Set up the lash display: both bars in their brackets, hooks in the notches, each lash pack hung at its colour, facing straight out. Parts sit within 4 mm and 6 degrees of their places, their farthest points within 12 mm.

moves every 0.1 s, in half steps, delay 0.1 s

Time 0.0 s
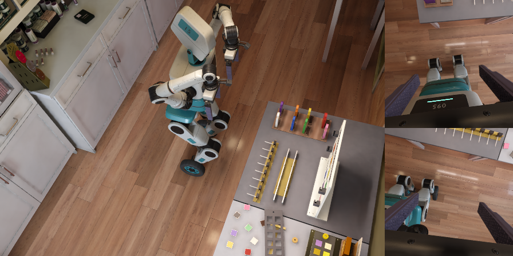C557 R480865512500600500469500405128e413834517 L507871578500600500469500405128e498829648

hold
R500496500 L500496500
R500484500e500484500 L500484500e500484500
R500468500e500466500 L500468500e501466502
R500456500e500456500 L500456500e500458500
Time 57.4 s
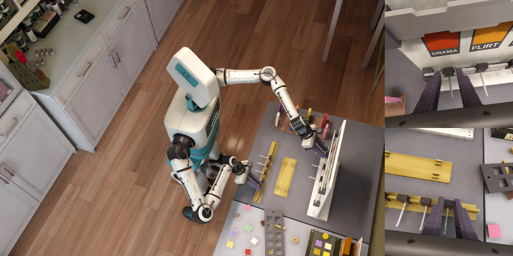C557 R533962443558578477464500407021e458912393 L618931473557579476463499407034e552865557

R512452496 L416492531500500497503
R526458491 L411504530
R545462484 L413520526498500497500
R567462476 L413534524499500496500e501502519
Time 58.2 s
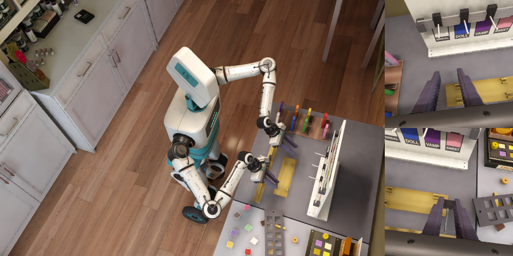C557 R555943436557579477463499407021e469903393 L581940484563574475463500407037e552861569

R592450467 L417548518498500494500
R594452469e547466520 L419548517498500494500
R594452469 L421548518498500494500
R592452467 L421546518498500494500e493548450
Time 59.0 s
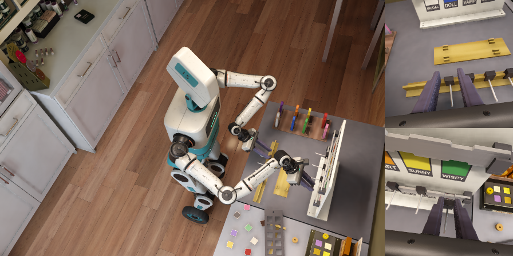C557 R594924422557579477463500407021e490890405 L549958491569567473463501407037e552878555

R535504484
R516504491
hold
hold
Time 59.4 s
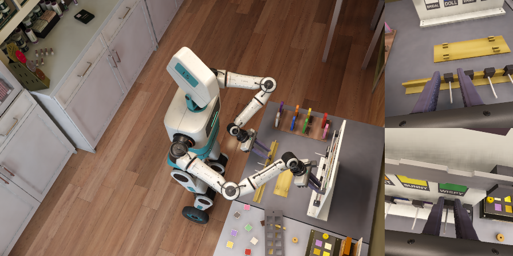C557 R601924420558578477464500407021e494888409 L548958491570567474464501407037e552880553

hold
hold
R498508501501500502500 L506514498500500503500
R498516501502500503500 L512528496
R501520502 L512532496
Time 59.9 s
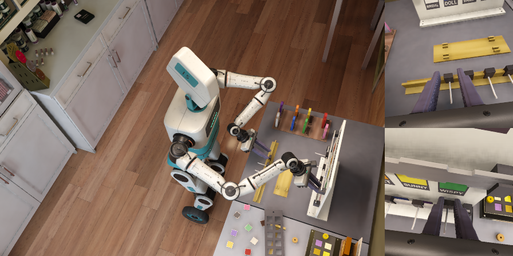C557 R601925420557579477464500407021e494889409 L549959490569567474464501407037e552880554

R501518502 L508530497501500502478
R500518500 L503518498
R500518500 L502508499
R500520500
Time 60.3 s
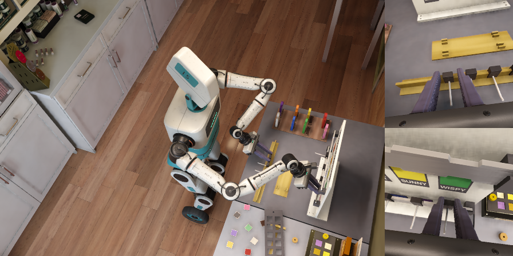C557 R601929420557579478464500407021e493890409 L551965490569568474464501407037e551884554

R500518500
R500510500
hold
L500502500500500500504
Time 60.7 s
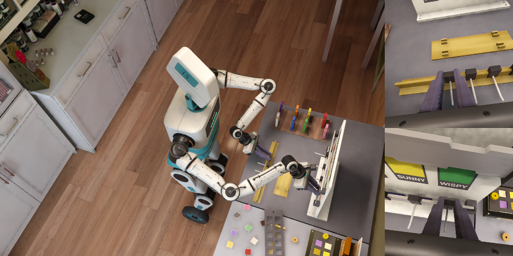C557 R601932420557579478463500407021e493892409 L551965490569568474464501407021e551884554

hold
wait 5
R500502500501500502512
hold
hold
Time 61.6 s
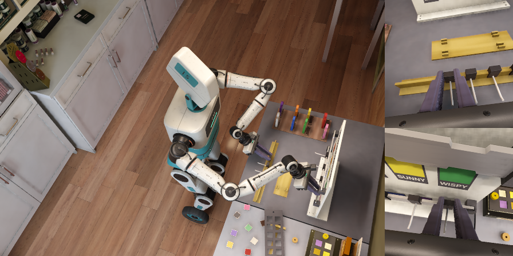C557 R601932420557579478463500407021e493892410 L551965490569568474464501407021e551884554

hold
hold
hold
L500492500
L500478500e503478500
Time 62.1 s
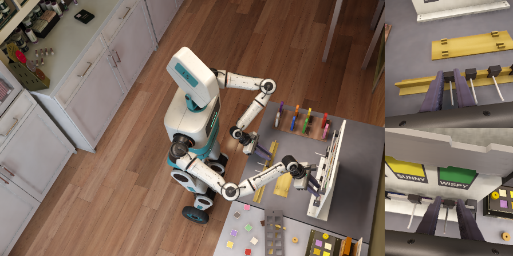C557 R601933420556580478464500407033e493892410 L551965490569568474464501407021e551884554

L500462500e505466504
L502452499
L508450497500500500500
L516450491
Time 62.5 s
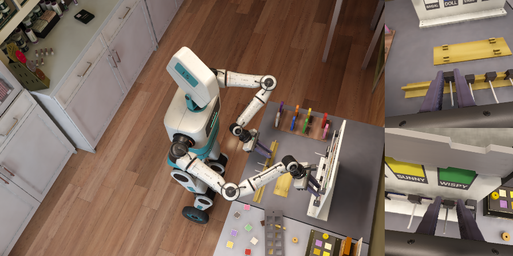C557 R601933420556580478463500407033e493892410 L551957490568568474464501407021e552878555

L527446483e503456515
L543440474e502450516
L555432470e499450518
L558428468e498450521
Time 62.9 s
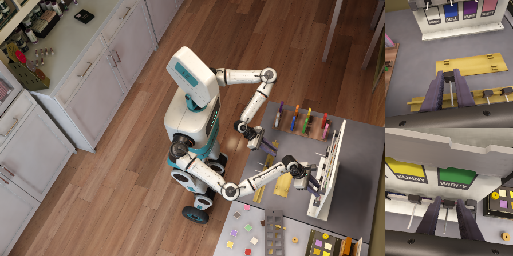C557 R601933420556580478463500407033e493892410 L559944485568568474464501407021e553869558

R491496504 L558424465e496450518
R471492511 L560424464e495458514
R447490522 L560424464e494464509
R423488534e463504460 L560424464e494466502
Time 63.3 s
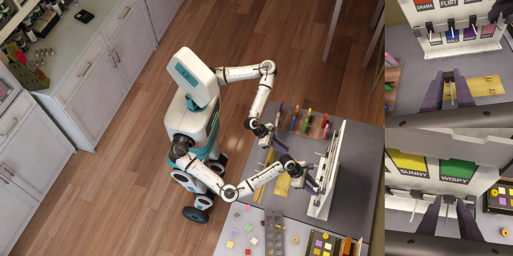C557 R596932422556580478463500407033e492892408 L572927478568568474464501407021e552859562

R409496542500500500503 L560424466e492468499
R404512545 L558426465e491470494
R408530547499500498500 L558426465e491474487
R414544548 L560424464e491478484
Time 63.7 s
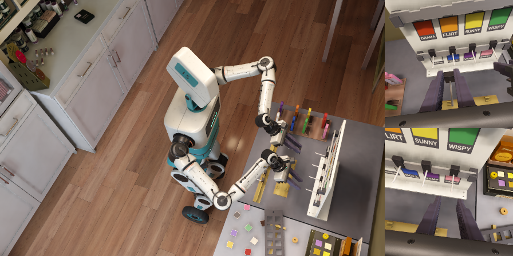C557 R577932431557579478464500407033e483895400 L585911470568568474464500407021e550852561

R416552551499500498500 L561424465e491480477
R418554550 L561426465e489480471
R419554549499500498500 L557428466
R419554549 L552434469
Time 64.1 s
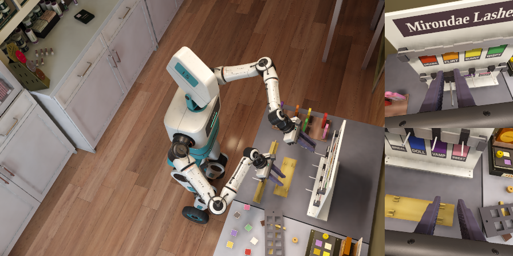C557 R558943442559577477464500407036e476902397 L599894462568569474464500407021e547847556

R419554549499502498500 L548448475
R421552551499502498500 L547468476
R431546545499500498500e489536515 L543486478
R449534532e494524512 L541498482
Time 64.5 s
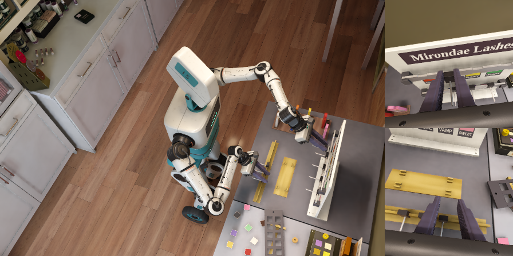C557 R540955453561576476463500407036e471912400 L609884456568569474463500407021e545846548

R469520518 L531500488
L514502495
R498502501
hold
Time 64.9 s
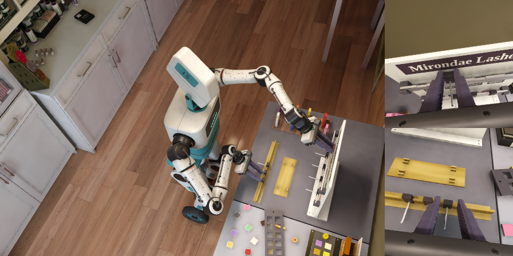C557 R535958456561576476463500407036e470916402 L614885454568568473463500407021e544848543

hold
R506516498 L500510500501502502500
R510530497501500502500 L500520500502502503500
R511532495 L500524500
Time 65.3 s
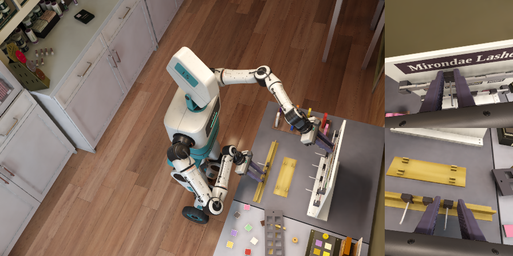C557 R536961456561576476463500407036e470916402 L614886454568569473463501407021e544848543

R509528496501500502478 L499524498
R506518498 L498524501
R503508500 L501522502e502502503
L501512502
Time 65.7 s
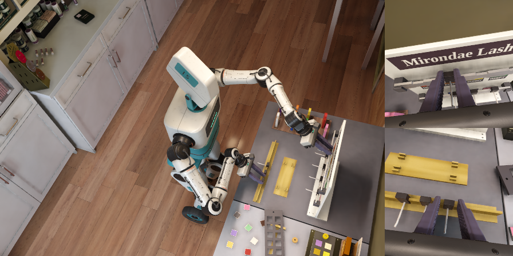C557 R537966455560577476463500407036e468918402 L614891454567569473463501407021e545851543

hold
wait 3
R499500498500500500504 L500502500500500500512
hold
hold
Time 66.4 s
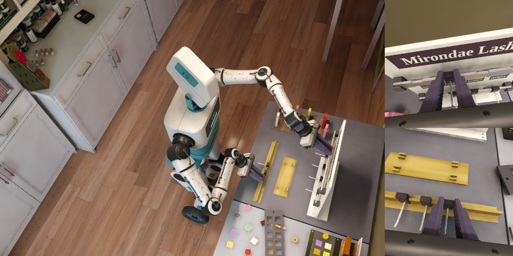C557 R537966455560576476463500407021e468918402 L614892454567569473463501407021e545850544

hold
R500492500 L491496504
R500476500 L473492510
R500460500 L454488521
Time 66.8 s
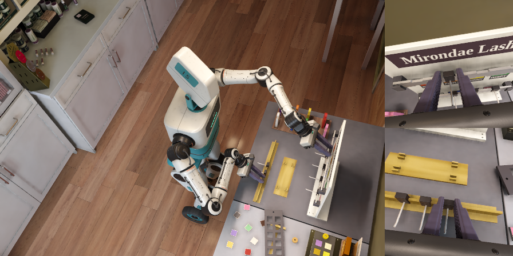C557 R537965455560577476463500407021e468918402 L614892455567569474463501407033e546850544

R501454502e520480497 L434488531
R508450497 L427496536
R516448491 L431512538e502480543
R530446483 L441532541501500504500
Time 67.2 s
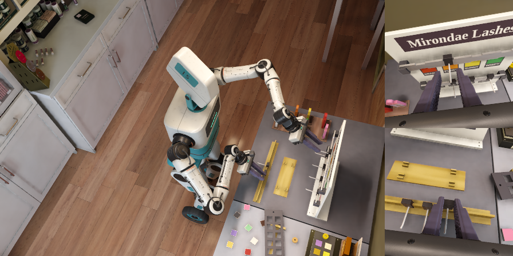C557 R538956455560577476463500407021e471914401 L600890461568569473462501407033e547846553

R544440475497500500500 L447552546
R555432470 L451568548
R559426469 L454578549502498503500
R562424470 L451584545e510524527
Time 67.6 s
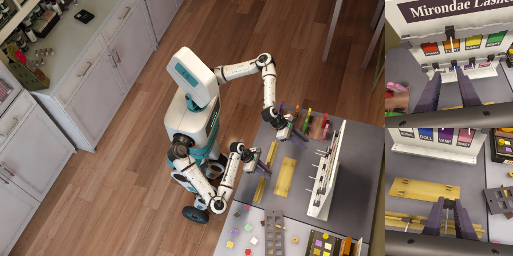C557 R547942450560576475463499407021e476907400 L588900470567570473462500407033e548847563

R565422470500500497500 L449584542501500504500e508524521
R564422473 L444584536502500506503e509530509
R565424477 L440586526e509534496
R567424483 L437586519502500503500e509538481
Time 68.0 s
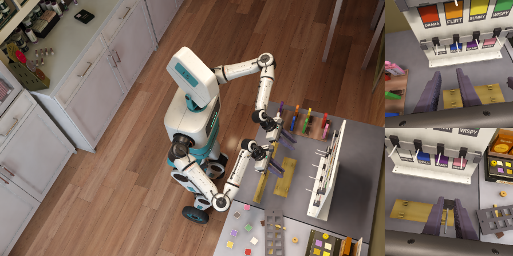C557 R561925443560576476463500407021e482897400 L577919480565572474463500407033e551853568

R569424487 L435584510e507540465
R570424491 L431582501501500504500e504544455
R570426494 L429582495e501550447
R572426497 L430580492501500504500e495552439
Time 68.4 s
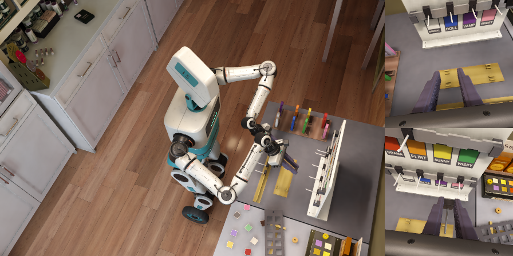C557 R576908440560576476463500407021e491887405 L562938482563573475463500407036e552862561

R572426500 L430578489
R568430502 L440568489
R564436503 L455550493501500502500
R558450498499500496500 L475528496
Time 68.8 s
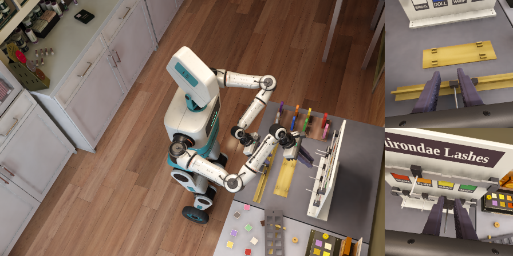C557 R592892440560577476463500407021e499875415 L547954480562574475463500407036e551874548

R554468493 L489512498
R549484489
R542496487
R531504488
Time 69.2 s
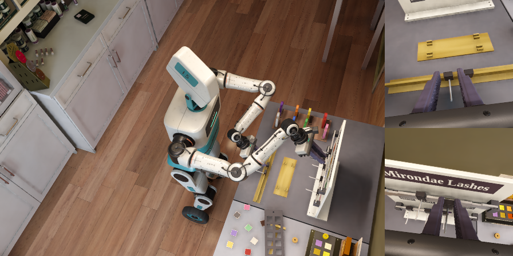C557 R604884439561576476463500407021e504867424 L544958479562575476463500407036e550878545

hold
hold
hold
hold
